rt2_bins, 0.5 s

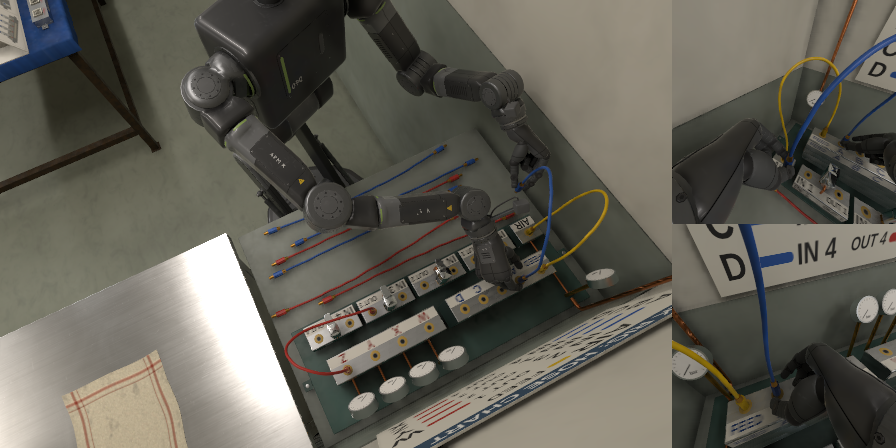R 715 -32 145, 59 36 -72, 52 -86 0, 19, tips 15 23 124, 15 71 125, 7 44 74, -10 40 66, -21 39 60. L 597 141 194, 28 -64 -72, -91 -41 1, 1, tips 14 -37 125, 16 -60 126, 7 -45 63, -10 -43 56, -22 -42 51. Base. Camera 595 -443 1076, -29 24 -93, 76 65 -7

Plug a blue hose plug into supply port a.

0 137 130 120 128 128 128 251 129 139 126 130 114 126 128 128 127 128 128 127 128 129 126 128 128 128 128 128 128 255 128 128 128 128 128 128 128 128 128 128 128 128 128 128 128 128 128 128
